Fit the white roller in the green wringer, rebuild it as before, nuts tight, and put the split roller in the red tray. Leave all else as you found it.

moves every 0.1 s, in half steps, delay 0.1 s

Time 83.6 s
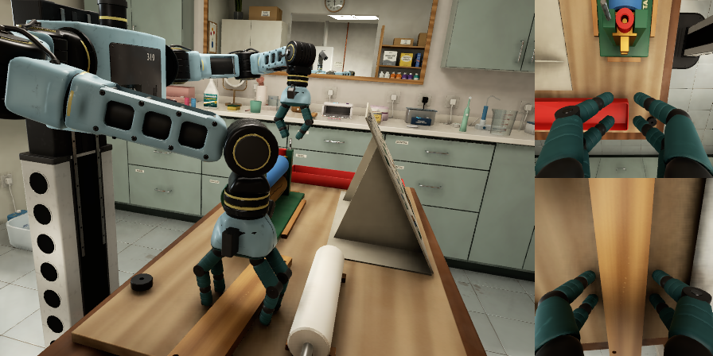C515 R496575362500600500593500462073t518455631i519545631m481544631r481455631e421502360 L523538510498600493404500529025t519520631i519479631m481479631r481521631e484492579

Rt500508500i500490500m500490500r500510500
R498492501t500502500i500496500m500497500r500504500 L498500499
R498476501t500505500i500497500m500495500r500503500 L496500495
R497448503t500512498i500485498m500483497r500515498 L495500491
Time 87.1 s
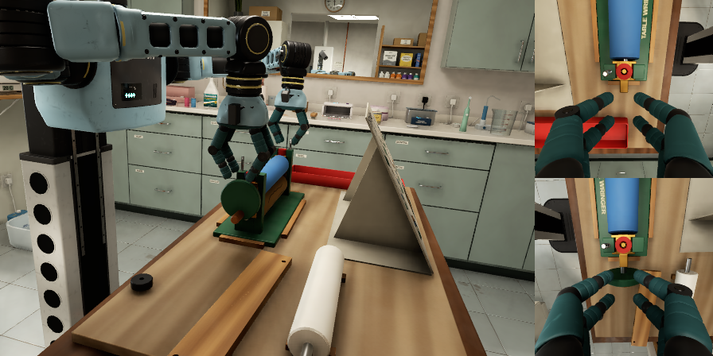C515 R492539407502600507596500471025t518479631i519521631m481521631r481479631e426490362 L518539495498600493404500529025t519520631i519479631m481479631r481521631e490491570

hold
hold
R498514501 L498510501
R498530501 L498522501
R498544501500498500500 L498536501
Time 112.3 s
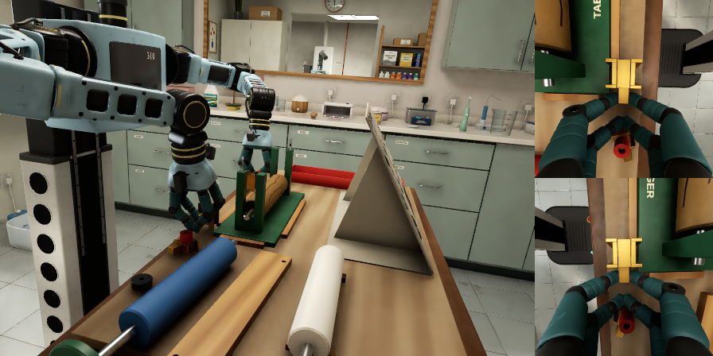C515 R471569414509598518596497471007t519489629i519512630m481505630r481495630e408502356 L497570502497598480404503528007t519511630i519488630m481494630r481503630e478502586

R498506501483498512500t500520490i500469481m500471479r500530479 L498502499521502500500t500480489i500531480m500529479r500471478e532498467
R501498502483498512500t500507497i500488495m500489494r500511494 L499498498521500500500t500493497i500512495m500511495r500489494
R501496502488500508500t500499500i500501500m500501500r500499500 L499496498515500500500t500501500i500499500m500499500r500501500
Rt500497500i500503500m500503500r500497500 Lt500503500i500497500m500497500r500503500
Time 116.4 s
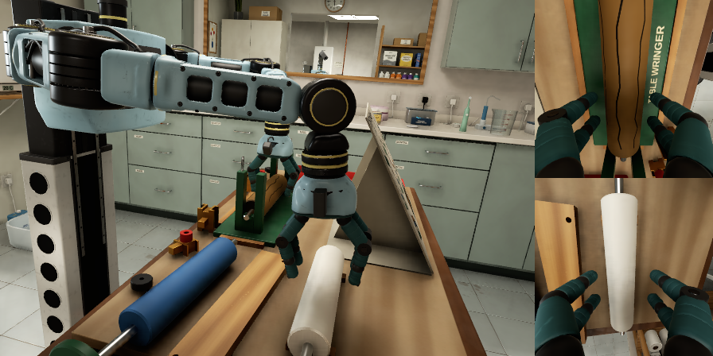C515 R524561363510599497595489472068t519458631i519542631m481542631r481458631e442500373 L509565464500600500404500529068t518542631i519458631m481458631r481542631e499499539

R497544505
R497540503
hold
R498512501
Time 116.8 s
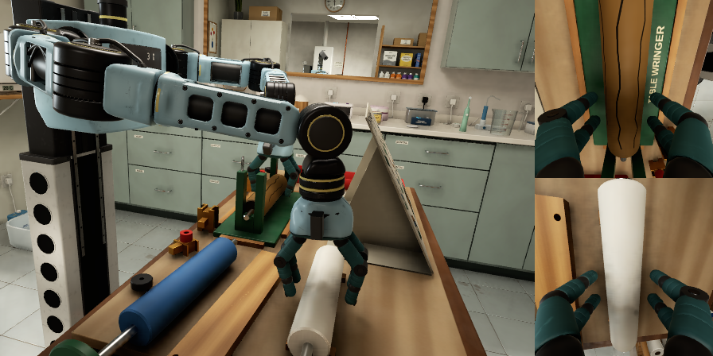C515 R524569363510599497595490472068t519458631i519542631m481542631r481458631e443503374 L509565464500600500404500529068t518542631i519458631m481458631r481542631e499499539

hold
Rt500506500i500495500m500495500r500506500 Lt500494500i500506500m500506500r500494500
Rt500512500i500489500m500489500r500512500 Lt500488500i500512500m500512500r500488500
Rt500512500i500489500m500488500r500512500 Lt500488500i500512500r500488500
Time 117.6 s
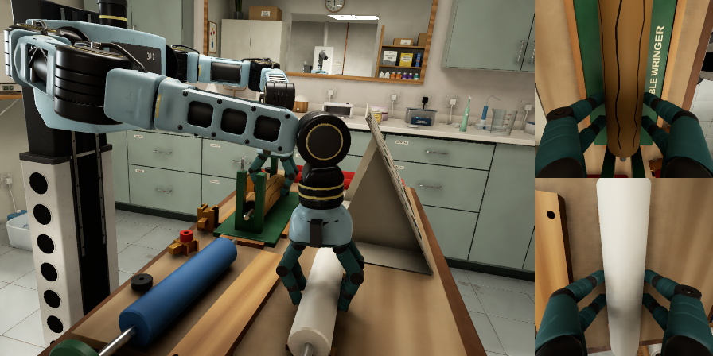C515 R524571363510599497595489472045t519471632i519532632m481532632r481470632e443504374 L509564464500600500404500529045t518530632i519469632m481469632r481530632e499499539

Rt500523491i500463485m500462484r500534486 Lt500476491i500536485m500536485r500465485
Rt500531487i500453476m500453476r500545477 Lt500468486i500546476m500546476r500454476
Ri500455477 Lt500469487i500544477
Lr500456477
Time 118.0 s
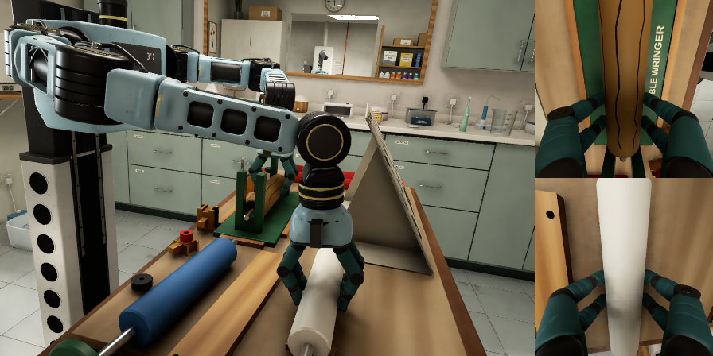C515 R524571363510599497595489472042t519471630i519530631m481530631r481471631e443504374 L509565464500600500404500529042t518529631i519471631m481470631r481529631e499499539

hold
R497496503r500543478
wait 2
R497486503 L499480502
R497474503 L499462502
R497454503 L499436502
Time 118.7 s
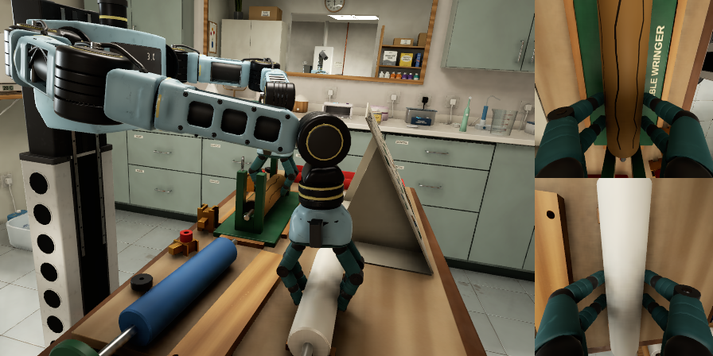C515 R524571363510599497595490472042t519472630i519530631m481530631r481472631e443504374 L509564464500600500404500529042t518529630i519470631m481470631r481529631e499499539

R497436503 L496420501
R493414504 L497412503
R487404506 L496406501
R474402510 L499406502
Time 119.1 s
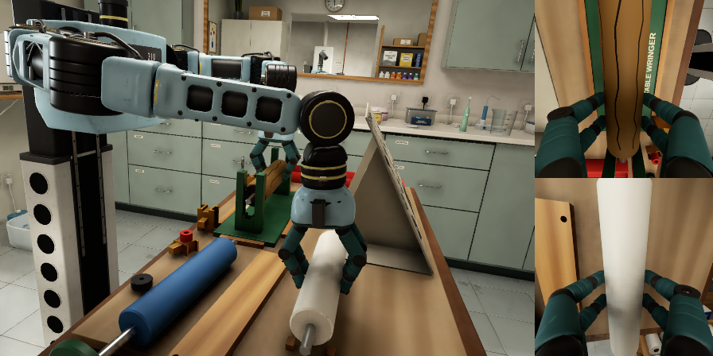C515 R524562363510599497595489472042t519472630i519530631m481530631r481472631e442500372 L509553464500600501404500529042t518529630i519470631m481470631r481529631e499494540

R460408514501500502500 L496406501
R443416518e457466467 L497408503
R431426521e447470464 L496410507
R422434526501500502500e441472464 L499416530
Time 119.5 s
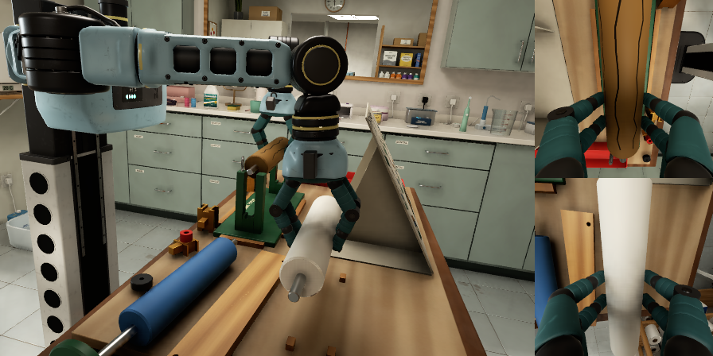C515 R519547364510599497595490472042t519472630i519530631m481530631r481472631e436494368 L509538464500600501404500529042t518529630i519470631m481470631r481529631e498488539

R418440527501500504500 L500428561
R416442528 L505452597
R415442530 L508476623
R419442535501500504500 L509494633498496501500
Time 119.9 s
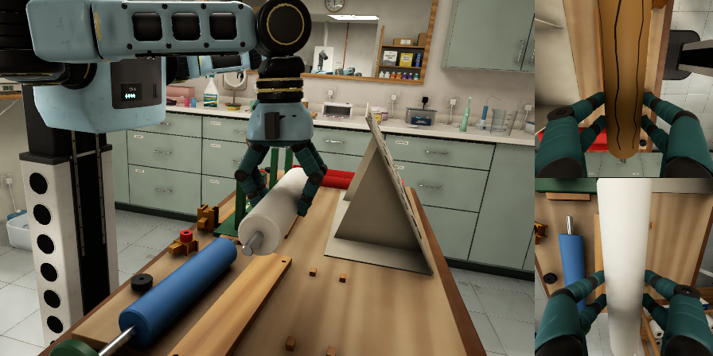C515 R506538368509600497596491472042t519472630i519530631m481530631r481472631e425490362 L509526471500600501404500529042t518529630i519470631m481470631r481529631e497483546

R423444542 L509500631498488501500
R433448556502500506500 L509502612500468500500
R446456571 L510500595501450502500e465506576
R467466585 L510500581501436502500e467502562
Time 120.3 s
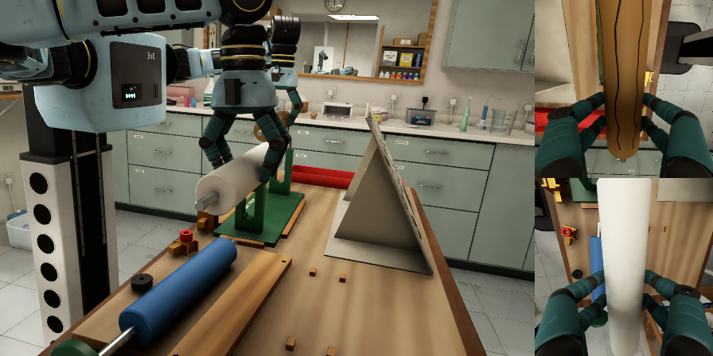C515 R494529374508600497596492472042t519472630i519530631m481530631r481472631e416489358 L511526492501600500403501522042t518529630i519470631m481470631r481529631e492486565

R484476593503500503500 L511498576498430501500
R501484600503500503500 L510498574498428501500
R512490601 L512498574498428501500
R518494601501500504500e564482531 L512498574500430500500
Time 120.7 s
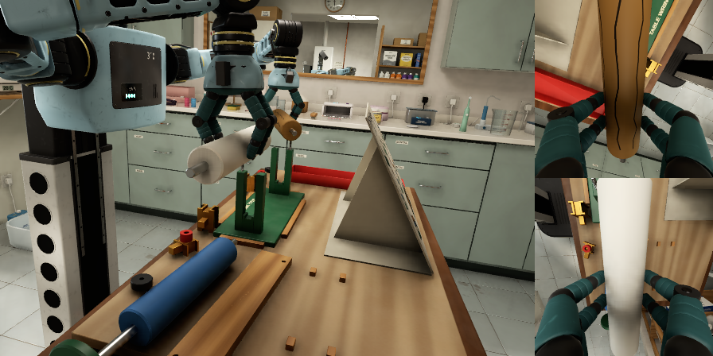C515 R490525389506600498596494472042t519472630i519530631m481530631r481472631e418487359 L513526505500600500401500484042t518529630i519470631m481470631r481529631e486486575

R520496599 L512498574500430500500
R520496599 L511496572499430498500
R520496599502500501500 L511496570499430498500
R520496599502500501500 L514498565499430498500
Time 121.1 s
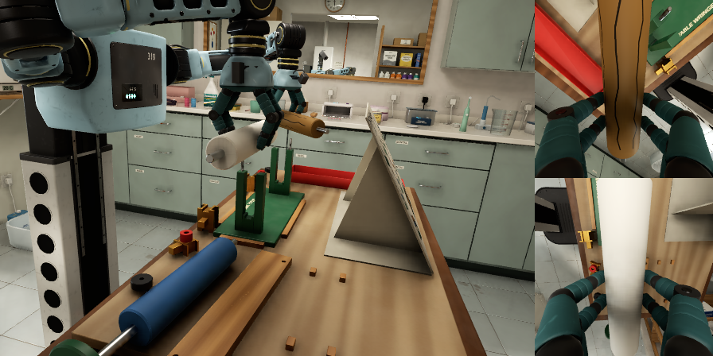C515 R494524407504600498596496472042t519472630i519530631m481530631r481472631e431484366 L516527518500600500419500442042t518529630i519470631m481470631r481529631e479488584

R521496596 L519504557499430498500t500471489i500545477m500545476r500457478
R521498596501500502500 L534512550499436498500
R521498596501500502500 L552522541499444498500e497500503
R519498597502500501500 L575538521499458498500
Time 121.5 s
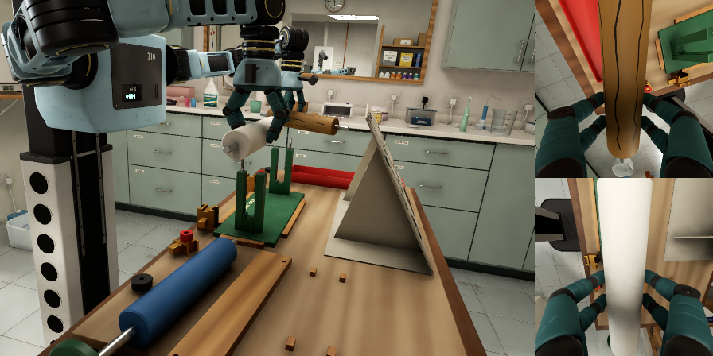C515 R498524424502600499596497472042t519472630i519530631m481530631r481472631e442482375 L521528528499600500447500415042t518529630i519470631m481470631r481529631e476490588

R519496597502500501500 L596550500499470498500
R519496595502500501500 L610560483499478498500
R520496592502500501500 L613564474501482496500
R517500583 L607568474501484496500
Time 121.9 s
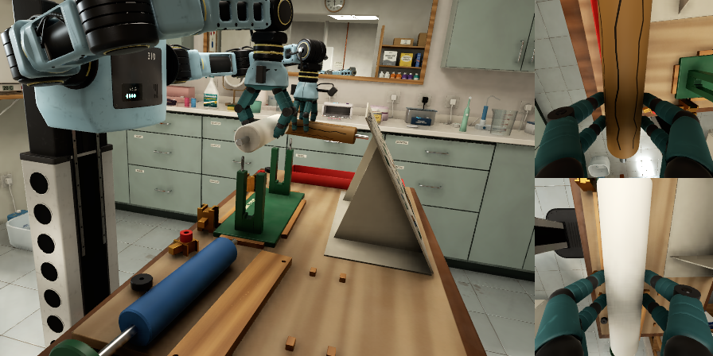C515 R502525438501600499596499471042t519472630i519530631m481530631r481472631e449481383 L535536529498600500463499407042t518529630i519470631m481470631r481529631e481490583

R513504571 L593570476501486496500
R506512548502500499500t500529489 L563564481
R502516527 L536554487
R497512511 L512534492
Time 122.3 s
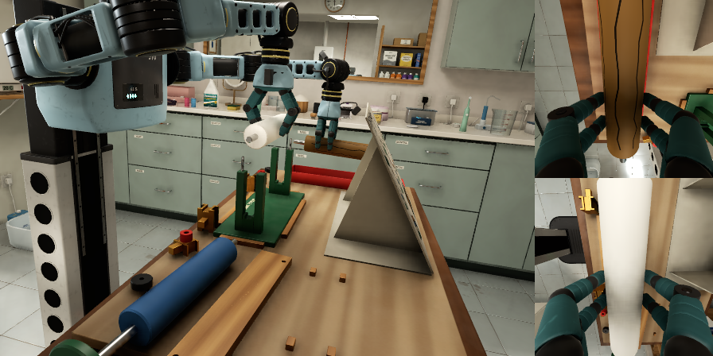C515 R505526451500600500596500471042t519472630i519530631m481530631r481472631e455481392 L551548526498600500472500404042t518529630i519470631m481470631r481529631e490493571

R496506501500500500500
R496500499
L497496497498500494500
L498494499
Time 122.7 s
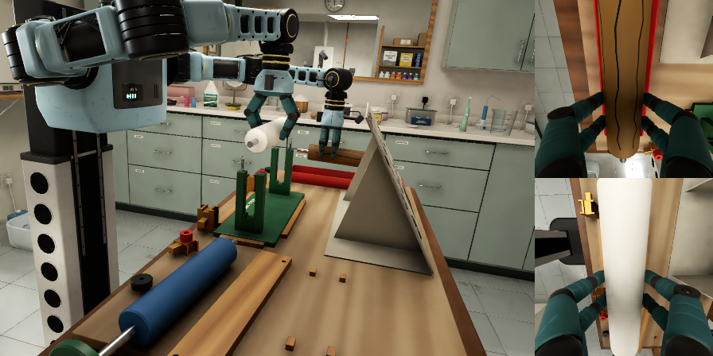C515 R505528452500600500596500471042t519472630i519530631m481530631r481472631e456482394 L553553525499600501472500404042t518529630i519470631m481470631r481529631e491495569

hold
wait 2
L495494497
R494494495 L494492495
hold
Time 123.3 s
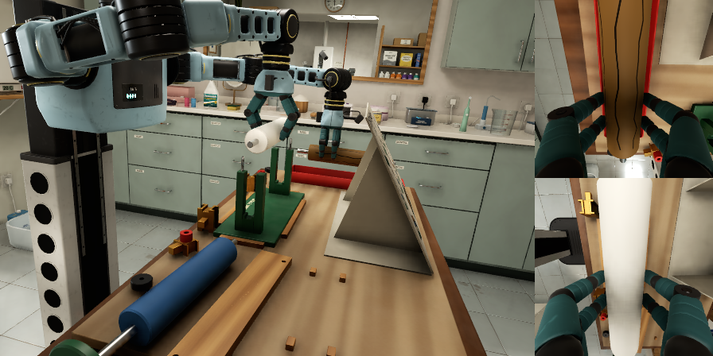C515 R505528452500600500596500471042t519472630i519530631m481530631r481472631e456483394 L553553525500600500472500404042t518529630i519470631m481470631r481529631e490495570

hold
hold
hold
R496514499500498500500e500502500 L496504499
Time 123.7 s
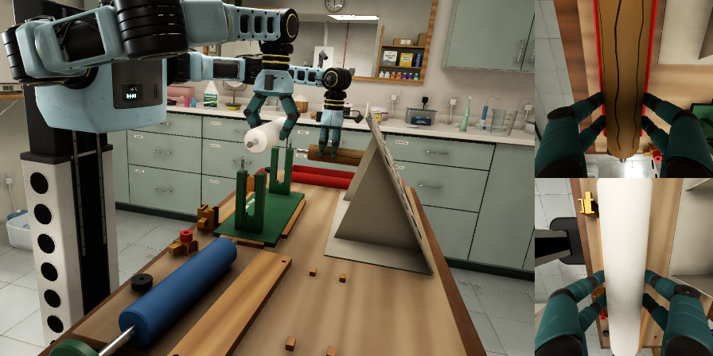C515 R505528452500600500596500471042t519472630i519530631m481530631r481472631e456482393 L553553524500600500472500404042t518529630i519470631m481470631r481529631e490495570

R494534500 L496514499499502498500
R494564500 L495528497
R495584497 L497538497
R497600497 L497542497
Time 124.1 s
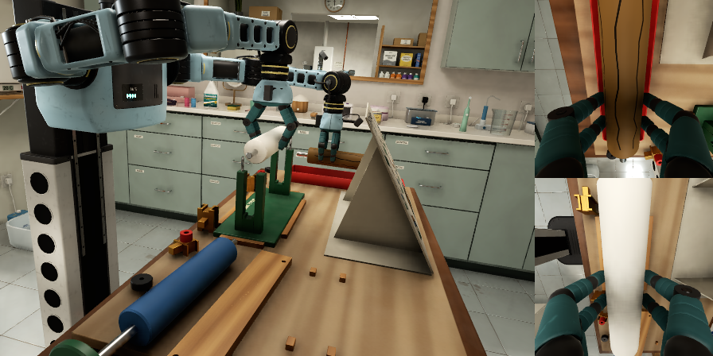C515 R505535452500600500596500472042t519472630i519530631m481530631r481472631e456484393 L553557524500600500471500404042t518529630i519470631m481470631r481529631e491496570

R498604499 L495538497
R496600499 L496530499
R494592500 L496522499
R494572500 L496516499
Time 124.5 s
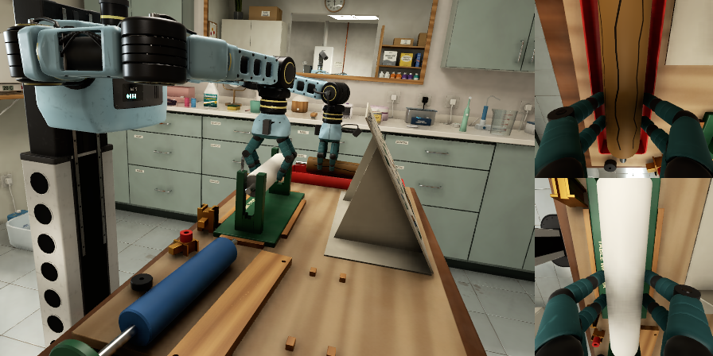C515 R505555452499600500596501472042t519472630i519530631m481530631r481472631e457494392 L553564524500600500471500404042t518529630i519470631m481470631r481529631e491499569

R496554499 L496516499
R496540499 L496516499
R496536499t500522493i500464485m500464484r500535485 L498518499t500478493i500536485m500536484r500466486
R496524499t500508498i500487497m500487497r500513497 Lt500492498i500513497m500513497r500487497
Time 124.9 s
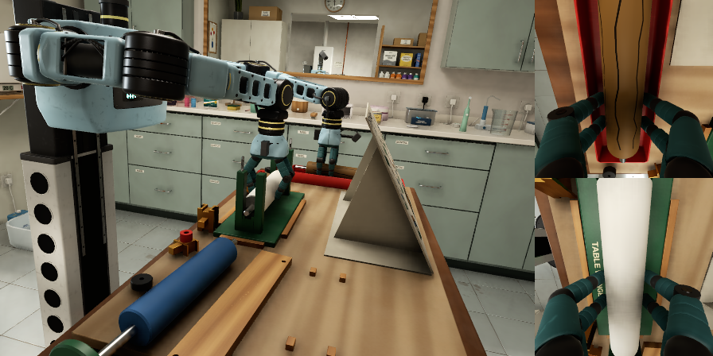C515 R505564452499600500596500472042t519472630i519530631m481530631r481472631e457497393 L553568524500600500471500404042t518529630i519470631m481470631r481529631e491500569

Rt500499500i500501500m500501500r500499500 Lt500501500i500499500m500499500r500501500
Rt500497500i500503500m500503500r500497500 Lt500503500i500497500m500497500r500503500
R497504497502500499500t500495500i500504500m500504500r500495500 L498494499500500500500t500504500i500496500m500496500r500505500
Rt500488501i500510500m500510500r500487500 Lr500503500
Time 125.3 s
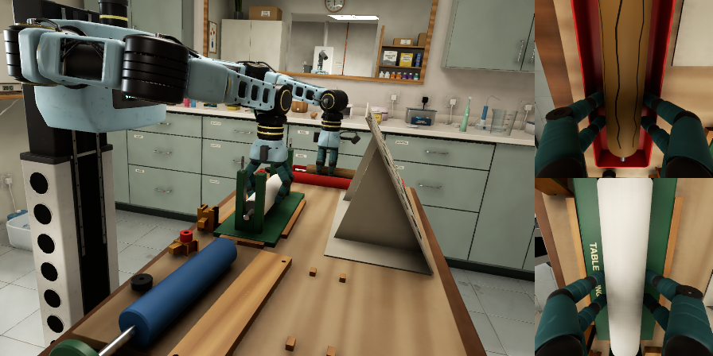C515 R505566452500600500596500472048t519469630i519533631m481533631r481469631e457499393 L553569524500600500471500404048t518531631i519468631m481467631r481531631e491501568

Ri500510500m500510500r500489500 Lt500502500
Rt500493501i500506500m500506500r500492500 Lr500502500
Rt500498500r500497500 Li500499500m500499500
Lt500501501
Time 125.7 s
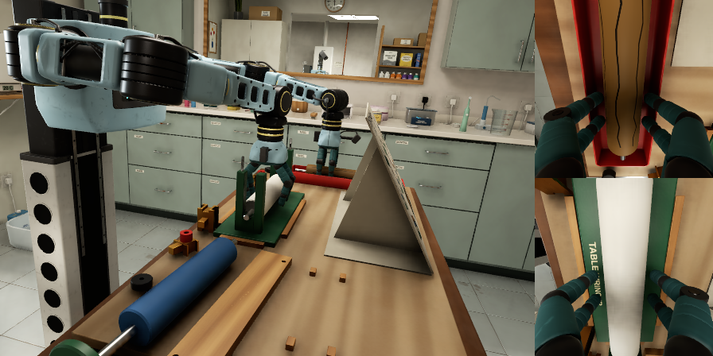C515 R505566452500600501596500472066t519459631i519542631m481542631r481459631e457499392 L553568524500600500471500404052t518534630i519466631m481465631r481534631e491501568

Ri500499500
R500498500 L498500499t500501500
hold
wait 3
R498486499 L498480499
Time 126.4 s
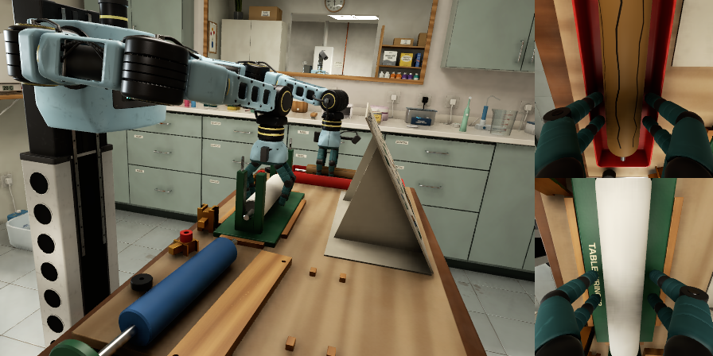C515 R505566452500600501596500472066t519459631i519541631m481542631r481459631e457499393 L553569524500600500471500404053t518535631i519465631m481465631r481535631e491501568

R498474499 L496458499
R498452499 L494424500
R496436499 L490402501500502500500e499462509
R496416499 L475406501500514500500e490462516
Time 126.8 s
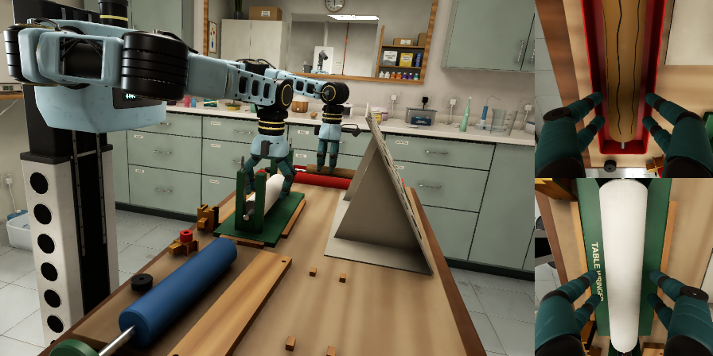C515 R505561452500600501596500472066t519459631i519541631m481542631r481459631e457498392 L553561524500600500471500404053t518535631i519465631m481465631r481535631e491499569

R496404499 L461426502500526500500
R498396499 L444456502499538498500
R495394497t500506500i500495500m500495500r500506500 L437474505499544498500
R489398491t500512500i500489500m500489500r500512500 L430486505499548498500
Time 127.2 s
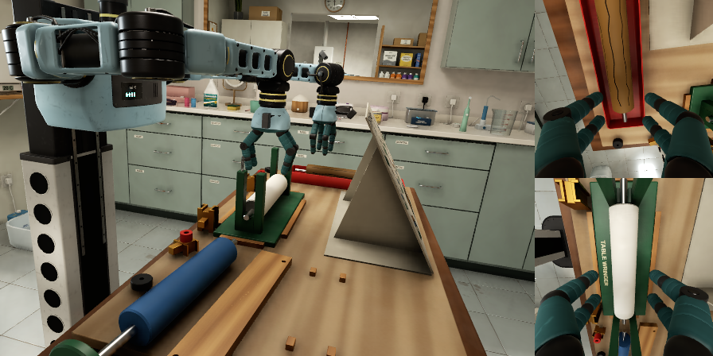C515 R505545452500600501596500472066t519459631i519541631m481542631r481459631e457491392 L547550525501600499457500410053t518535631i519465631m481465631r481535631e488494574

R479406479t500512500i500489500m500489500r500512500 L428490503500550500500
R460430458t500512500i500488500m500488500r500512500 L429492499500550500500
R444456440502500499500t500511500i500488500m500488500r500512500 L429494494500550500500t500494500i500506500m500506500r500494500
R434482426504500499500t500505500i500494500m500494500r500505500 L430496490498548501500t500488500i500512500m500512500r500488500
